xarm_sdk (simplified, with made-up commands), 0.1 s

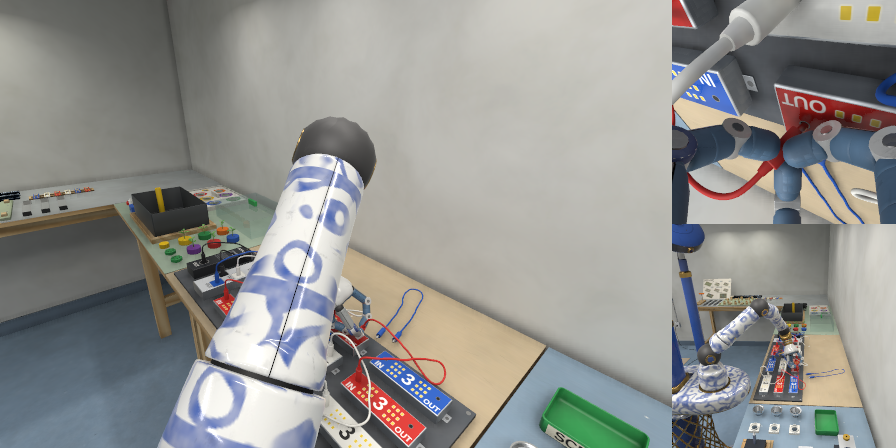R 471 255 51, 33 -49 -81, 61 76 -21, 6, tips 0 -12 133, 8 4 128, -10 9 133. Base. Camera 46 -135 538, 62 69 -37, 75 -66 1
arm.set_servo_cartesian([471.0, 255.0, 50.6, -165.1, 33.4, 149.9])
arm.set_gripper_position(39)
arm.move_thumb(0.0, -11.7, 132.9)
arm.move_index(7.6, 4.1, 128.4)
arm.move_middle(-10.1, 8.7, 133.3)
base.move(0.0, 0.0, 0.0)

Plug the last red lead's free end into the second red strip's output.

arm.set_servo_cartesian([468.1, 261.8, 48.7, -165.6, 32.8, 149.6])
arm.set_gripper_position(0)
arm.move_thumb(0.0, -3.8, 128.0)
arm.move_index(6.0, 2.3, 127.5)
arm.move_middle(-1.9, 2.9, 126.9)
base.move(0.1, 0.2, 0.0)
